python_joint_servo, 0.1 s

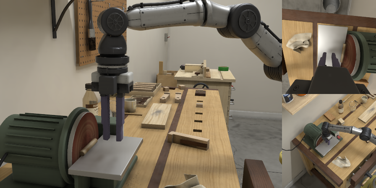R joints 16 47 -1 51 0 83 -61, 557 -160 137, 0 0 -100, 70 -71 0, 18. Camera 831 375 358, -53 -82 -21, -84 54 1
arm.servo_j([0.279, 0.817, -0.012, 0.890, -0.003, 1.446, -1.058])
arm.gripper.move(0.018)

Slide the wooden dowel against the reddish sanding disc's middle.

arm.servo_j([0.262, 0.755, -0.023, 0.919, -0.003, 1.491, -1.046])
arm.gripper.move(0.058)
